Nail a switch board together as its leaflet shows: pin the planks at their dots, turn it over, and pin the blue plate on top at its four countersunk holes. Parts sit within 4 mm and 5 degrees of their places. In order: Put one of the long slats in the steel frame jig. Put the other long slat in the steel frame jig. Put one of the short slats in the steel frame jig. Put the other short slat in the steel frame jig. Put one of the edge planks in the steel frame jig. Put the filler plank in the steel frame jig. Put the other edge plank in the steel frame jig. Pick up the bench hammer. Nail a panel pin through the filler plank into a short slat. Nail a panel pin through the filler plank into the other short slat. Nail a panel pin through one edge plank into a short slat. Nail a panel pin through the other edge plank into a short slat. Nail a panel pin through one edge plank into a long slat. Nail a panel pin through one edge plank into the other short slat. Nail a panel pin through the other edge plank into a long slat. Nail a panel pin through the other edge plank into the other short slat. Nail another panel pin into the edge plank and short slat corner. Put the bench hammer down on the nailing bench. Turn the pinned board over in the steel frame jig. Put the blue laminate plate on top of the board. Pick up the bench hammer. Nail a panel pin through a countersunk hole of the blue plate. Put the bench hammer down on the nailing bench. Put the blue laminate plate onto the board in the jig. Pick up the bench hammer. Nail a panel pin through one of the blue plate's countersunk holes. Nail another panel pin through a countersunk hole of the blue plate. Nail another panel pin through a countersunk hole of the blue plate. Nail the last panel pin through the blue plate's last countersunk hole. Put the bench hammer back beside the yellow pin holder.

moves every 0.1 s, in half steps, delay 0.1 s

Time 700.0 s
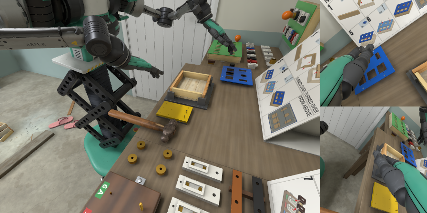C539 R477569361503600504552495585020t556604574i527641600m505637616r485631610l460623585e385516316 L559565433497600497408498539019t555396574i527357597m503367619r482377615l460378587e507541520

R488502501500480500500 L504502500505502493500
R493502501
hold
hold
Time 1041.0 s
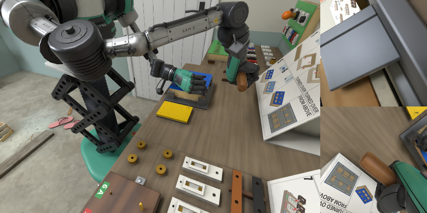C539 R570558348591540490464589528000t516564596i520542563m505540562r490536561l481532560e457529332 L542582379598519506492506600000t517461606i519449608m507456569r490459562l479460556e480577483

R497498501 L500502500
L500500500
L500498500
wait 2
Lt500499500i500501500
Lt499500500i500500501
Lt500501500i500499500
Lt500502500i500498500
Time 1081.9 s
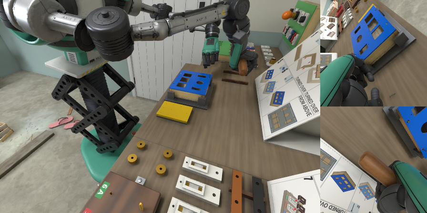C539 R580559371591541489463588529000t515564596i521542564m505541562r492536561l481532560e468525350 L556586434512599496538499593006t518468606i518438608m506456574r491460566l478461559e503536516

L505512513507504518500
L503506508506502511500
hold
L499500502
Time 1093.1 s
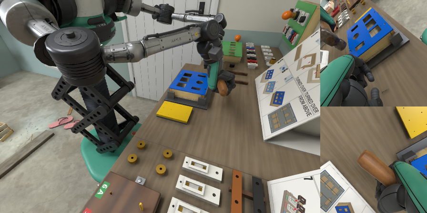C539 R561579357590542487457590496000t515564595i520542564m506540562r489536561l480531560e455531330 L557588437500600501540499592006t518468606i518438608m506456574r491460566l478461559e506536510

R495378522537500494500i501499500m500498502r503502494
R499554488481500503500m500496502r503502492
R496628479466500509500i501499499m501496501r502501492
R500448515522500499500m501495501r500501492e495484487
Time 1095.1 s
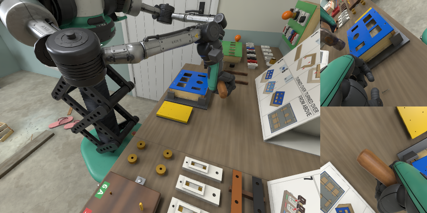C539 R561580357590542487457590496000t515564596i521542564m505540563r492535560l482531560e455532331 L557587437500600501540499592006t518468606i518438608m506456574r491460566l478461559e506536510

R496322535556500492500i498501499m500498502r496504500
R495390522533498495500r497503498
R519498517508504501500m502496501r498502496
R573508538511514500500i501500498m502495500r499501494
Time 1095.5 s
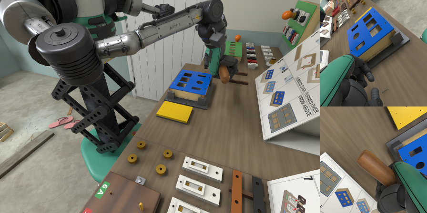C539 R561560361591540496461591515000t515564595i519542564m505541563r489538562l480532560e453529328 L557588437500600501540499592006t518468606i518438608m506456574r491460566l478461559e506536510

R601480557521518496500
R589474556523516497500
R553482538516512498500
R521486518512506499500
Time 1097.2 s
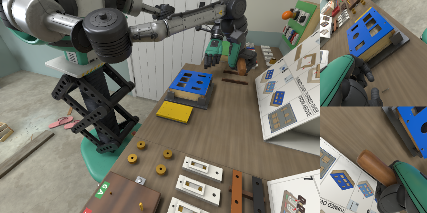C539 R578558371592539491465590527000t515564595i520542563m505541562r489537561l480531560e466526345 L557588437500600501540499592006t518468606i518438608m506456574r491460566l478461559e506536510

R421526446491476505500
R449488471507484503500
R478472495
R501584487476500505500
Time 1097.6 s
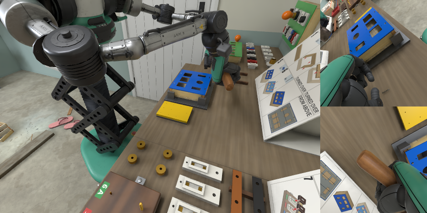C539 R563564360591541502460590514000t515564595i520542563m505541562r489537561l480532560e454530329 L557588436500600501540499592006t518468606i518438608m506456574r491460566l478461559e506536510

R505694469440502509500
R499570488484500506500i500499500m500500501r501501497
R496368520545500496500i501499501m500499502r502503496e489462469
R496442505516500498500i501499500r503502495
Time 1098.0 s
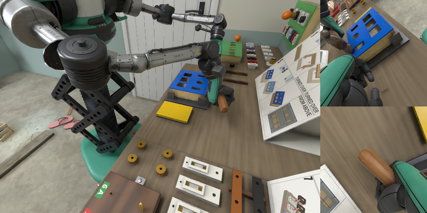C539 R564582358590543494457590498000t515564595i520542564m505540563r489536561l480531560e455535333 L557588437500600501540499592006t518468606i518438608m506456574r491460566l478461559e506536510

R496618483461498505500m501496502r503502493
R495562496487500505500m501496501r502502493
R499372522543500497500i500500499r500501492
R500444504514500497500
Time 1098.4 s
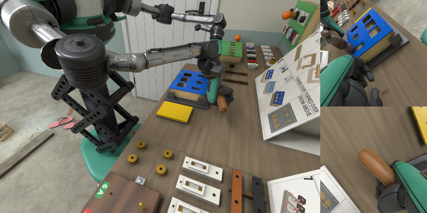C539 R563582358590543495457590498000t515564596i521542564m505540563r493536561l481531560e455535332 L557588437500600501540499592006t518468606i518438608m506456574r491460566l478461559e506536510

R497620481461498505500m500499502r496502497
R493562495487500505500m500498502r496503498e507510510
R499370522544500495500i499500499r496503499e489460469
R499444506514500497500m501497501r497503497e497480488
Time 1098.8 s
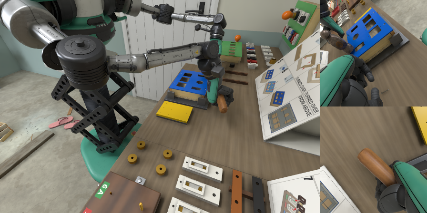C539 R563582357590543494457590498000t515564595i521542564m505541563r490536562l481531560e455535332 L557588437500600501540499592006t518468606i518438608m506456574r491460566l478461559e506536510

R497622481460498507500m501495501r498502495
R493562495487498505500m502495500r500502494
R497372521544500495500i501500500m500499501r502500496
R499444506512500497500r503502494
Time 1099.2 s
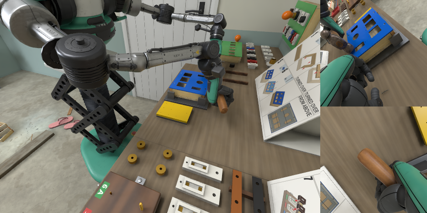C539 R563582357590544495456590498000t515564595i520542564m505540563r489537562l480531560e455535332 L557588437500600501540499592006t518468606i518438608m506456574r491460566l478461559e506536510

R499620482459498504500i502500500r503502493
R495562496487500505500i502500499m501497501r503502492
R497372521543500497500m501496501e489464469
R500444504513500499500i500499498m502495500r499501492
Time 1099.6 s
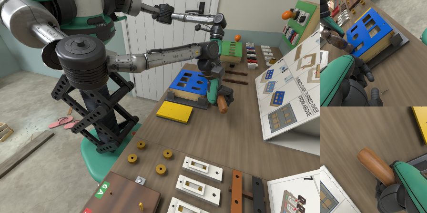C539 R563582358590543495457590498000t515564596i522542564m505541563r492536561l481531560e455535333 L557588437500600501540499592006t518468606i518438608m506456574r491460566l478461559e506536510

R499622482461498505500
R495562496487500505500i499500500m500500502r497503498
R497372523544500495500i498500500m500499502r496503499
R499444506514500497500i498500500r496504500
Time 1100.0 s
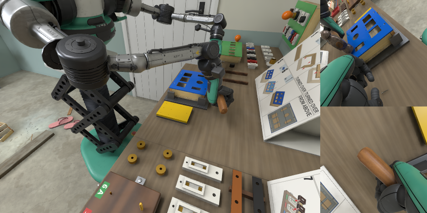C539 R563582357590543494456590498000t515564596i521542564m506540563r492535561l481531560e455535333 L557588437500600501540499592006t518468606i518438608m506456574r491460566l478461559e506536510

R498622480459498504500i498500499m500497501r496503498
R494562493485498504500m500496501r498502496e507512510
R497372521543500497500i500500499m501495500r500501493e488460468
R499444506514500497500
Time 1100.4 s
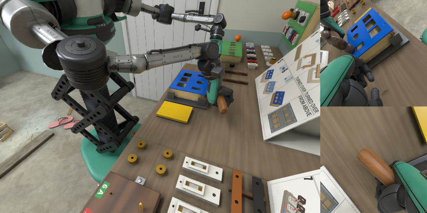C539 R563583357590543494457590498000t515564595i519542564m505540563r488538562l480531560e455535332 L557588437500600501540499592006t518468606i518438608m506456574r491460566l478461559e506536510

R499622482461498505500i503500500m501499501r503500495
R493564495487498505500m501498502r503502493
R497372521543500497500i503500500r503502493
R499446506512500499500i502500499m501496501r502502492
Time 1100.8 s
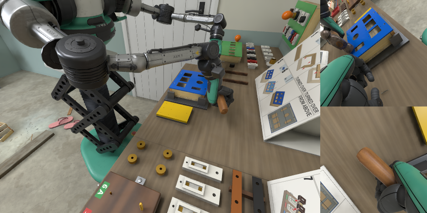C539 R563582357590543495457590498000t515564595i521542564m505541563r491536561l481531560e455535332 L557588437500600501540499592006t518468606i518438608m506456574r491460566l478461559e506536510

R499622482459498504500i500500499r500501492
R495564496487500505500i498499498m501495500r498501493
R497372521544500495500e488464468
R499444506514500497500
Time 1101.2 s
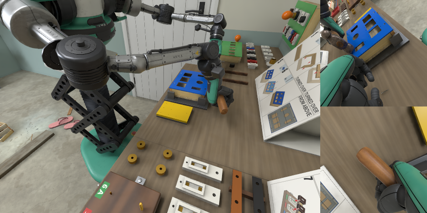C539 R563583357590543495457590498000t515564596i521542564m506540563r492535560l481531560e455536333 L557588437500600501540499592006t518468606i518438608m506456574r491460566l478461559e506536510

R497620481459498504500i500501500m500499502r498504499
R493564495486500507500r498504500
R497372521543500497500r498505501
R499446506514500497500m500498501r498503498
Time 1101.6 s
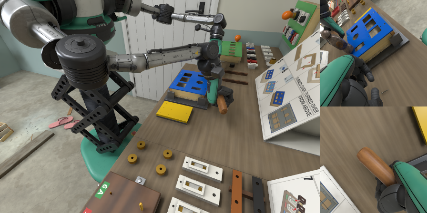C539 R563583357590543494457590498000t515564595i520542564m505541563r490536562l481531560e455535332 L557588437500600501540499592006t518468606i518438608m506456574r491460566l478461559e506536510

R499622482459498504500i501500499m501496501r499502495
R495564496485498504500i501499499m501495500r500501493e507510510
R499354523548500495500
R494334524550500496500i499499500m500500501r501500495
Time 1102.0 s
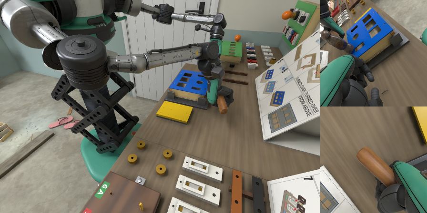C539 R563583358590543495457590498000t515564596i521542564m505540563r489538562l481531560e455535332 L557588437500600501540499592006t518468606i518438608m506456574r491460566l478461559e506536510

R498446514520500500500m500499502r502500493
R538512528503512503500m501498502r502501492
R583484554512524499500i499500499m501496502
R590466563518526499500m501496501r500501492
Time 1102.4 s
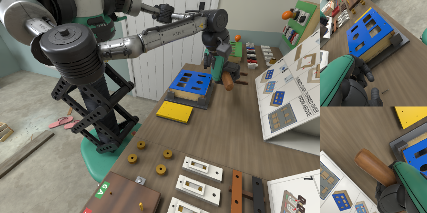C539 R565564362591541500460590517000t515564595i520542564m505541563r491538561l481531560e456529331 L557588437500600501540499592006t518468606i518438608m506456574r491460566l478461559e506536510

R565472550515522500500i500500498m501495500r499501492
R532478527511512500500
hold
hold
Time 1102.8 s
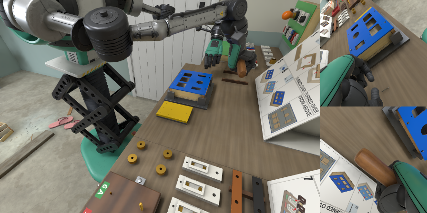C539 R580559372591541490464589529000t515564595i520542563m505541562r490537561l481531560e468524348 L557588437500600501540499592006t518468606i518438608m506456574r491460566l478461559e506536510

hold
R500498500504500500500
L497484501
L497456501
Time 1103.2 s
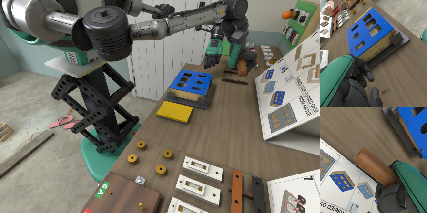C539 R580559371591540490464589529000t515564595i520542563m505541562r490537561l481531560e467524348 L557588437500600501540499592006t518468606i518438608m506456574r491460566l478461559e506536510

R496496500 L487434490
L464428473498498499500
L439448456500496500500
L418476442500494500500
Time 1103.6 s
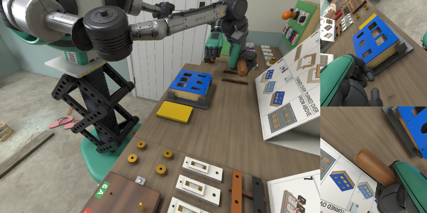C539 R580559371591540490464589529000t515564595i520542563m505541562r490537561l481531560e467524348 L554577434500600500540499592006t518468606i518438608m506456574r491460566l478461559e506533511

L409500434499494502500e493502510
L405506432499494502500
L406506431500494500500
L403508432500494500500
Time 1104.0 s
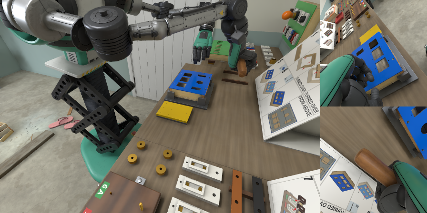C539 R580559371591540490464589529000t515564595i520542563m505541562r490537561l481531560e467524348 L537575422500600501536499593006t518468606i518438608m506456574r491460566l478461559e505533514

L417518440497494501500
L437538455497496501500
L462550472
L482546490500498500500
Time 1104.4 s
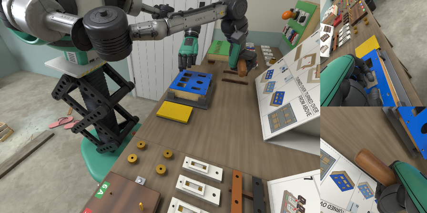C539 R580559371591540490464589529000t515564595i520542563m505541562r490537561l481531560e467524348 L521579410500600500532500595006t518468606i518438608m506456574r491460566l478461559e505537511

L496530498
R497496501 L499514502
hold
Li500501500m500500499
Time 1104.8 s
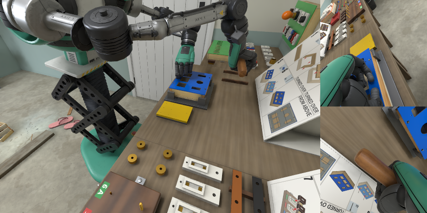C539 R580558371591540490464589529000t515564595i520542563m505541562r490537561l481531560e467524348 L519585408500600500531500595005t518467606i518438607m506456574r491460566l478461559e505540510

Lm500500497r499500498l501500498
R495500498504498502500 Lr500500497
R470510478497486501500 Li500501500m500500497l500500497
R441522459489474500500 Lr500499498
R427528446485470500500
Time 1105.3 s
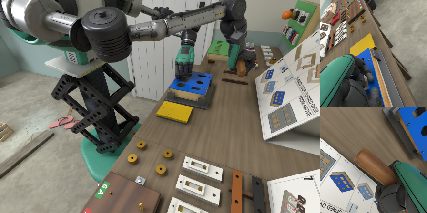C539 R578559370591540492463589526000t515564595i520542563m505541562r490537561l481531560e466525346 L519586408500600500531500595004t518467606i518439607m506456571r490460563l479461557e505540510

R432520455487472499500
R457484479504482500500
R481470498 Lm500500499
R504586480476500505500 Li500500501
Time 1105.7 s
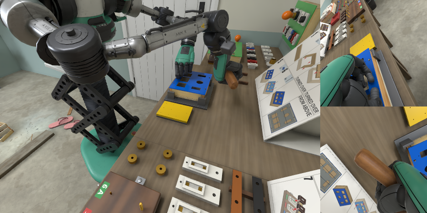C539 R566563362592538504462592510000t515564595i520542563m505541562r490537561l481531560e455530330 L519586408500600500531500595004t518467606i518440606m506456570r490459562l478461556e505540510

R510698456440500507500e521544542 Lm500500501
R502572486482500505500i501500500m500500502r500501498 Ll501500501
R492366529545500498500m500499502r499503497 Li500499501r500501501
R493442510516500498500i501500500r498503497 Lm500500501
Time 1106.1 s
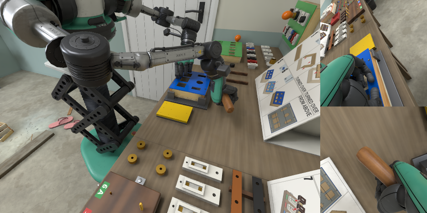C539 R567581358591541498459591493000t515564595i520542564m505540563r491536561l481531560e457534334 L519586408500600500531500595003t518467605i519440606m506456570r490459562l479461556e505540510

R503622473462498503500i501500500m501497501r498502496 Lm500500501r500500501l500500501
R500564489487500505500m501496501r499502495 Li499499501r500500501
R496370529544500500500i500500499m501495500r499501493e492462473 Lm500500501
R498442510513500499500e499476488 L502504501m500500501r500500501l500500501
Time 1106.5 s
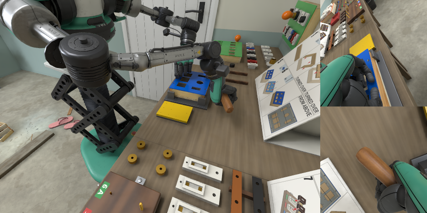C539 R566581358591541498459591493000t515564596i521542564m505540563r490537562l481531560e456535334 L518586408500600500531500595003t518467605i519440606m506456571r490459564l479461558e505540510

R502622475460498502500i499500500m500499502r501501496e516528533 Lt499501501
R498564490487500505500m500498502r502503495 Lm500500501
R496372529545500498500i499500499
R499444508514500497500m501496501r501502494
